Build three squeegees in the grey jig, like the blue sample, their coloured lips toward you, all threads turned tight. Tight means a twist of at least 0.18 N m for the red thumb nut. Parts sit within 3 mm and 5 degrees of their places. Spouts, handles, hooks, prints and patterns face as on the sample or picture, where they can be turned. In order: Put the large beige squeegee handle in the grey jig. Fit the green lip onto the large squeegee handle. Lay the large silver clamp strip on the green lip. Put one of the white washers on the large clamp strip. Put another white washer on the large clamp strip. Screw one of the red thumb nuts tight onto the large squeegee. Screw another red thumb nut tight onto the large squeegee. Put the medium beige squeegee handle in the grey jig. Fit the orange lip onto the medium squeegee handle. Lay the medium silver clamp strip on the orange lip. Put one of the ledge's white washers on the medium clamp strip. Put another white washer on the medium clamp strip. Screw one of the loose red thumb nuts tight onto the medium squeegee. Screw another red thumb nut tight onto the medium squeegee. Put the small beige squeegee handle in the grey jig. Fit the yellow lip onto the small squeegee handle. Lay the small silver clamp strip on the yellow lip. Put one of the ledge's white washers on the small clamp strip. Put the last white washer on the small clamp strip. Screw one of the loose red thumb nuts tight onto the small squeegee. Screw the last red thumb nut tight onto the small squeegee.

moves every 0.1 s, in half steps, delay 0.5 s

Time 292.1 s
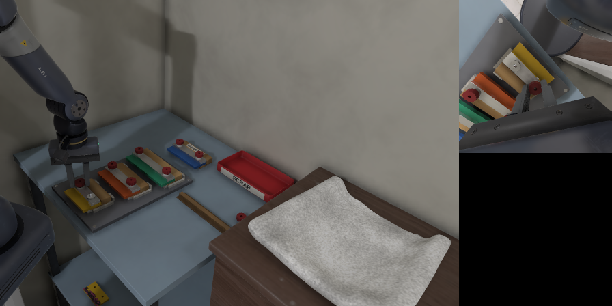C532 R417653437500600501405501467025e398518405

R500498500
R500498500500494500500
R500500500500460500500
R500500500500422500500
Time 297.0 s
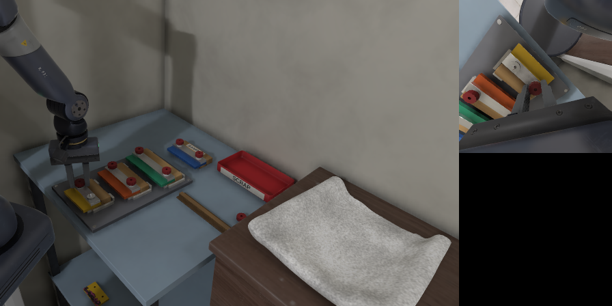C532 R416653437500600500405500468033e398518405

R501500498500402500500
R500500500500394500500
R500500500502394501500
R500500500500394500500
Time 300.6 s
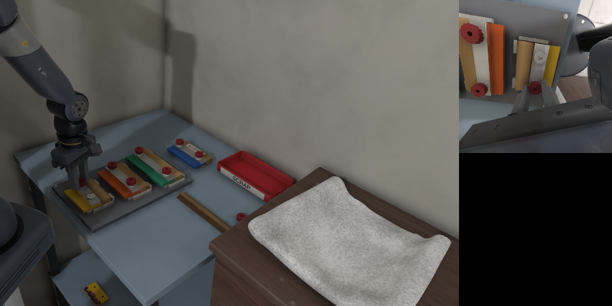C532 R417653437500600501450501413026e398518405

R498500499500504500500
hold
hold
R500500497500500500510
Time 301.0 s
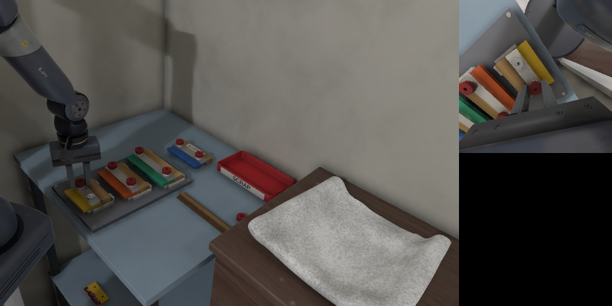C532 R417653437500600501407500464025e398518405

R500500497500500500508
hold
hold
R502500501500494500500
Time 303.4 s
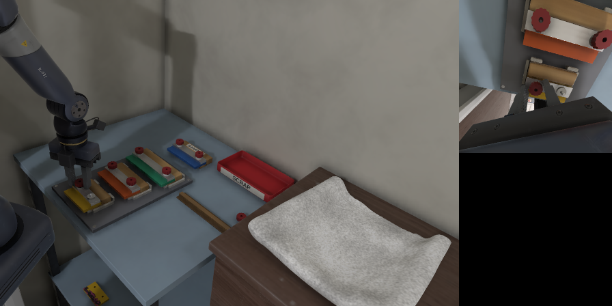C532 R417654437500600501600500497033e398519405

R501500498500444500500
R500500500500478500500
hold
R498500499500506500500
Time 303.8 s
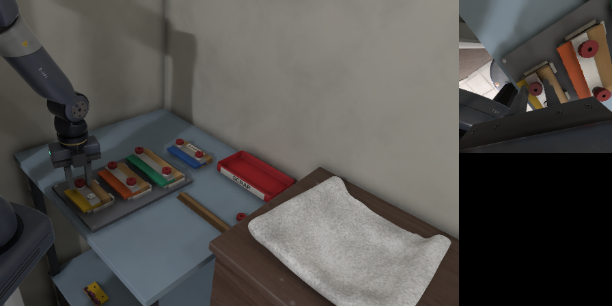C532 R417654437500600500572500570033e398518405

R498500499500534500500
R500500497500566500500
R500500497500592500500
R500500497500608500500
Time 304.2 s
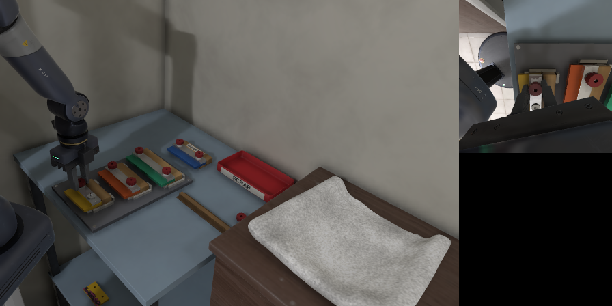C532 R417654437500600500544500590025e398519406

R498500496499614502500
R498500496499612502500
R498500499499614502500
R498500499499614502500
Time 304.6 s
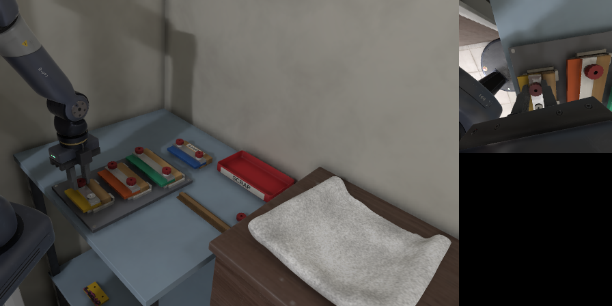C532 R417654437500600501570499571025e398518405

R498500499500612500500
R498500499500612500500
R500500500500614500500
R500500500500612500500
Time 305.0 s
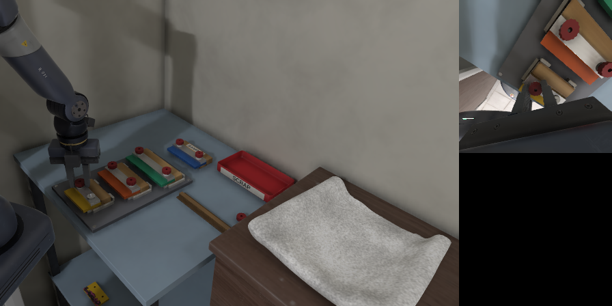C532 R417654437500600501600500497026e398518405

R501498498500616500500
R501498498500614500500
R501500498500614500500
R501500498500614500500
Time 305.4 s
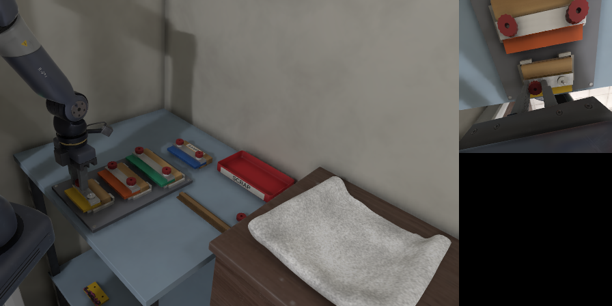C532 R417654437500600500565500424025e398519406

R500500497500612500500
R500500497500612500500
R500500497500600500500
R500500497500584500500
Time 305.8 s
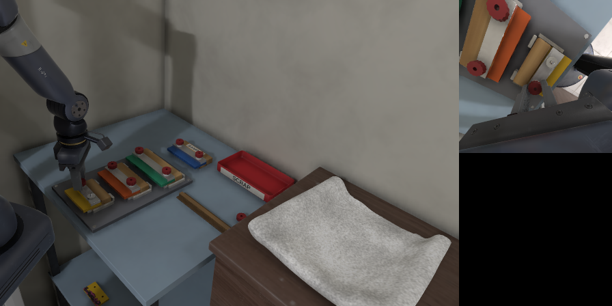C532 R417654437500600501488501401026e398519405

R498500496499550502500
R498500496499518502500
hold
hold
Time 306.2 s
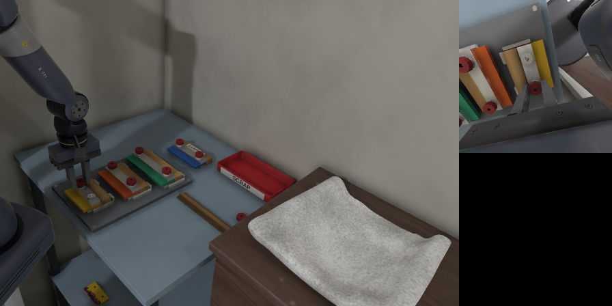C532 R417654437500600501419501441025e398518405

R498500499500510500500
R498500499500520500500
R498500499499524502500
R498500499499522502500
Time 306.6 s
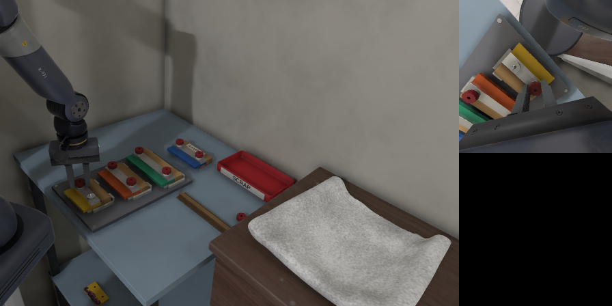C532 R417654437500600501405500467025e398518405

R500500497500516500500
hold
hold
R498500499499502502510
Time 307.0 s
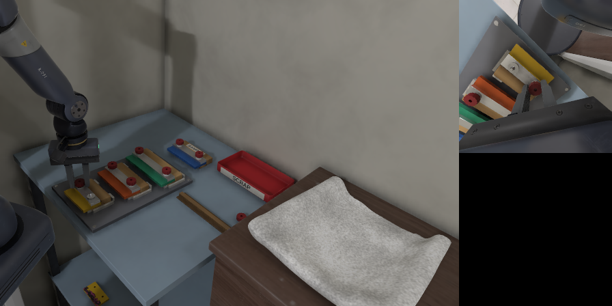C532 R417654437500600501403501476025e398518405

R498500499499502502509
hold
hold
R501498498
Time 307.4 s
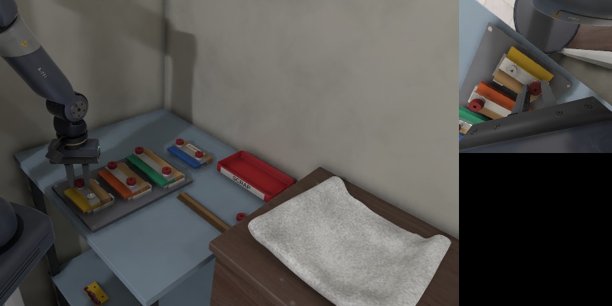C532 R417654437501600501401501484024e398518405

R501490498
R500480500
R503468500500498500500
R508464499500494500500
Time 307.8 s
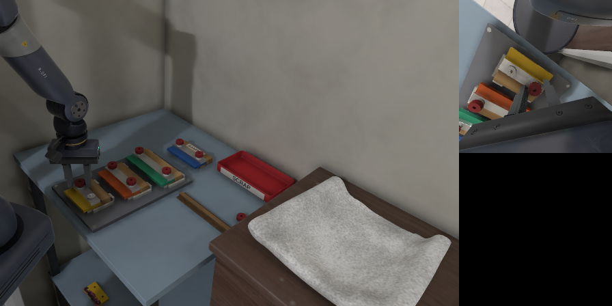C532 R416654437500600501401500485033e398519405

R531474496500482500500
R557490496500466500505
R585498493500450500500
R607498491500438500500
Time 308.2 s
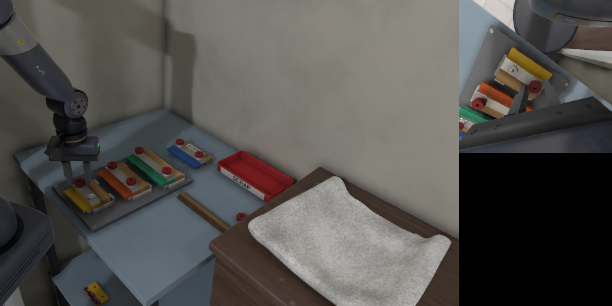C532 R417650437500600501401500484033e396517401

R614500488498434499500
R617500488500430497500
R618500489501430498500
R617500488500430500500
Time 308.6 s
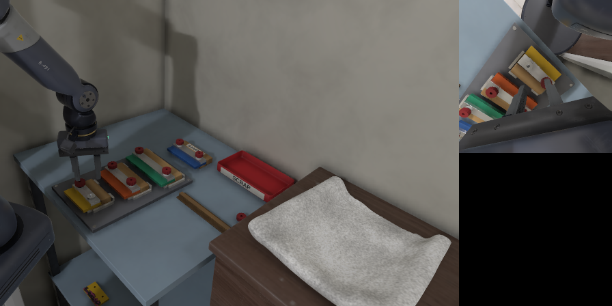C532 R428646436500600501408500461038e399517399

R618500489498430499500
R618500489500430497500
R618500489501428498500
R616500490501430498500
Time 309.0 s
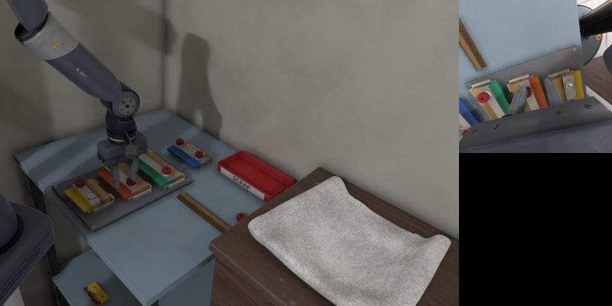C532 R453646433500600501438501421038e412521402

R616500490500430497500
R614500488500430497500
R616506490500430500500
R616514490500430500500
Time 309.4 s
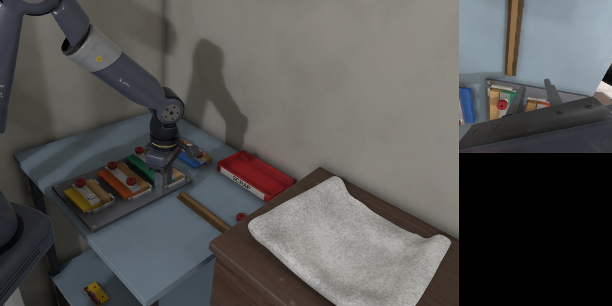C532 R479646430499600501487501401038e426527403

R604526491500436497500
R591532491500444497500
R559522493501462498500
R528508497501482498500
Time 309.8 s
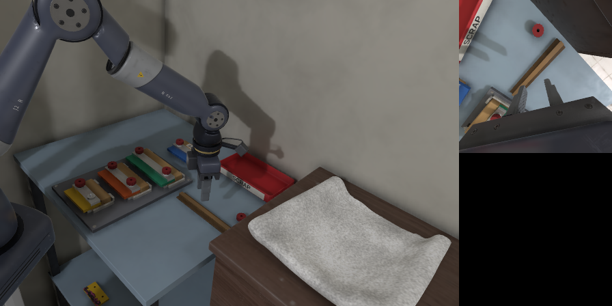C532 R504646428499600501538501407038e441538403

R508498499500494497500
R502498501
hold
R497500500500500500500
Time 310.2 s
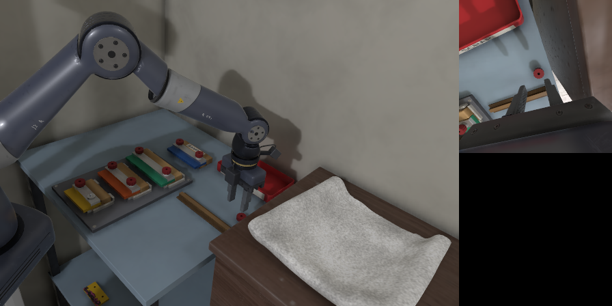C532 R524652426499600501571501430038e454551404

hold
R498502499
R498508499
R498520499
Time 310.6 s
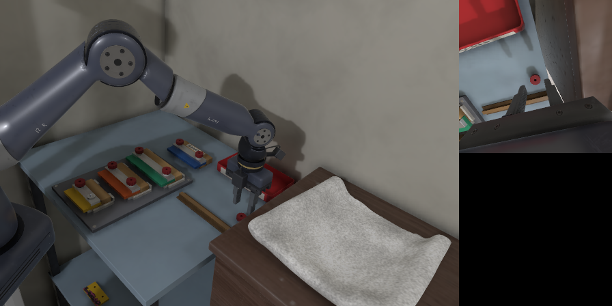C532 R525652426500600501573500432038e454552404

R497532500
R499538502
R499538502
R498524499
R498512499500500500462
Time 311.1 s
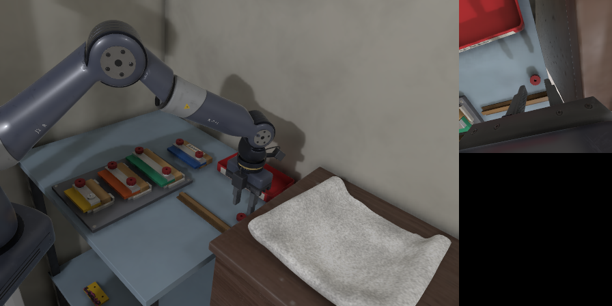C532 R525654426500600501573500432038e455553404

R498504499
hold
hold
R497496500
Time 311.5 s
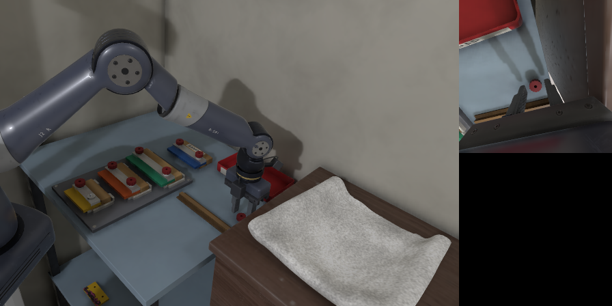C532 R525662426500600500573500432038e458557405

R497490500
R496478499500496500500
R480452499500484500500
R459432500500466500500
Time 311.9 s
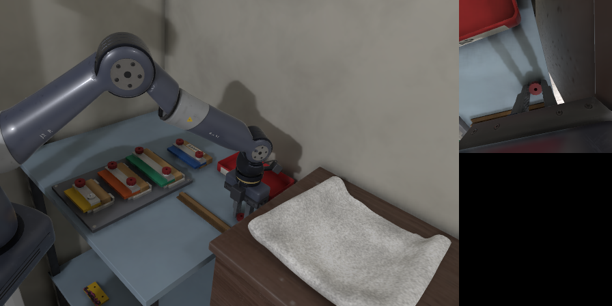C532 R525663426500600500573500432025e458557405

R426428500501438498500
R398442500500412500500
R379464501500398500500
R375486500499394502500
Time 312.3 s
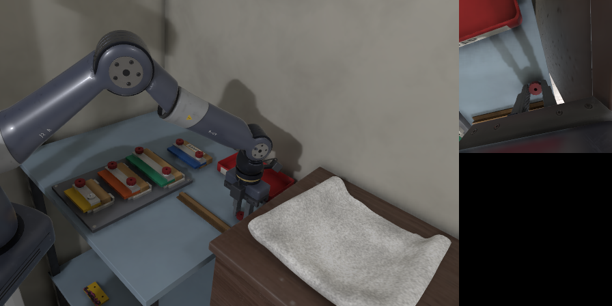C532 R524660426500600500575500434025e455553404

R375496500499394502500
R376498501500394500500
R376500501502392501500
R375500500500390503500
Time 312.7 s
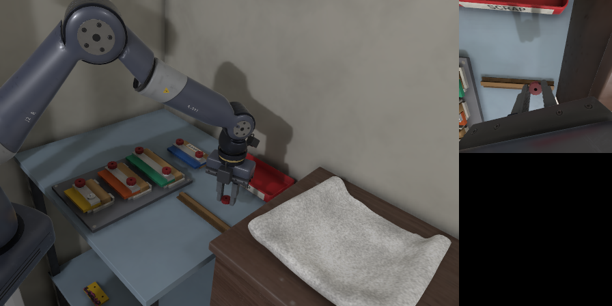C532 R507646426501600501598499480025e440536402

R376500499499392502500
R378498500500394500500
R376500501500392500500
R378502500502394501500
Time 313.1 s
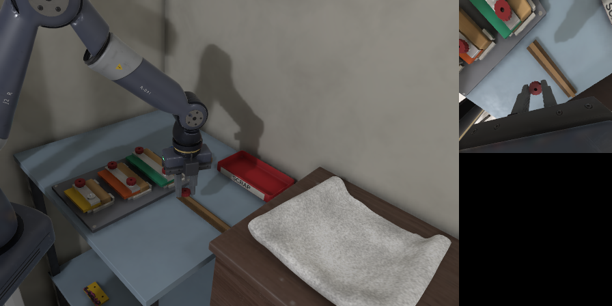C532 R480646427501600501583499556025e424526401

R385506500500400503500
R400510500500412503500
R432510502500440500500
R463504501500468500500
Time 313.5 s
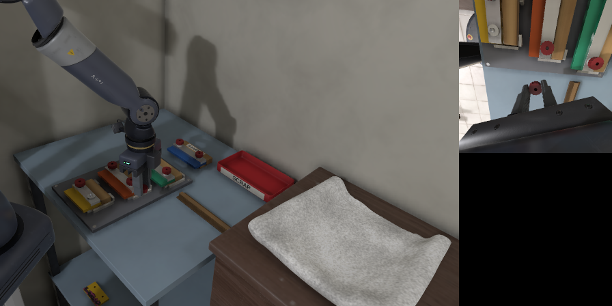C532 R453646427501600500517500599025e408519398

R487500500502486501500
hold
hold
hold
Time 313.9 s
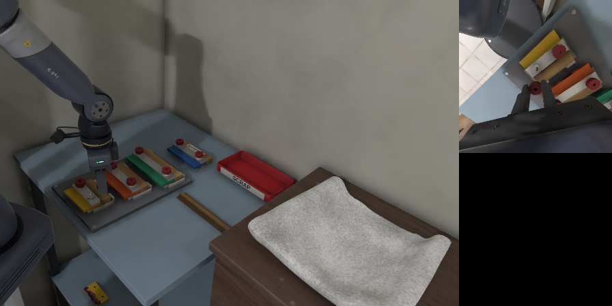C532 R430647427500600500449500586025e398516396

R500500500
hold
hold
R500502500
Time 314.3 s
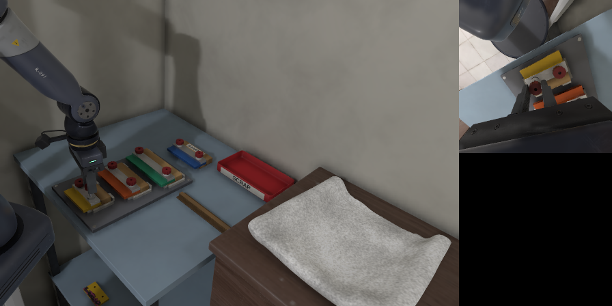C532 R427648427500600501441499581025e397516396

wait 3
R498502499
R498504499
R498508499
R501512498
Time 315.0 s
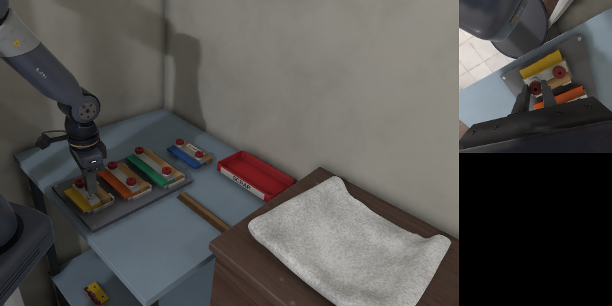C532 R427648427500600501441499581025e398516396

R501516498
R500514500
R500510500
R500506500499504502500
R500504500499530502500
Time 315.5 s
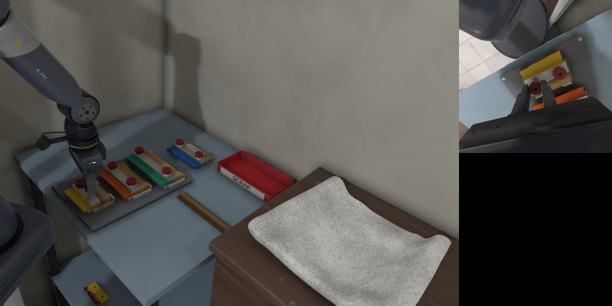C532 R427650427500600501441499581025e399517397

R500504500500558500500
R499504502500586500500
R499504502500602500500
R499504502500610500500
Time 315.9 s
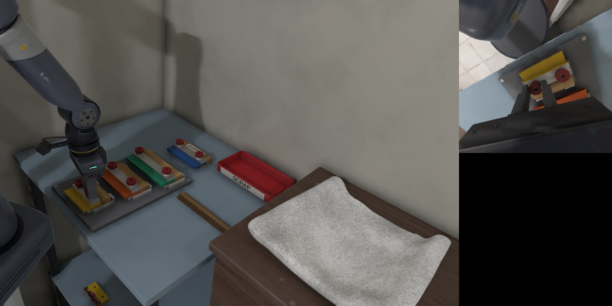C532 R427652427500600501442500581025e401518400

R500504500500612500500
R500504500500614500500
R500504500500614500500
R500504500500612500500
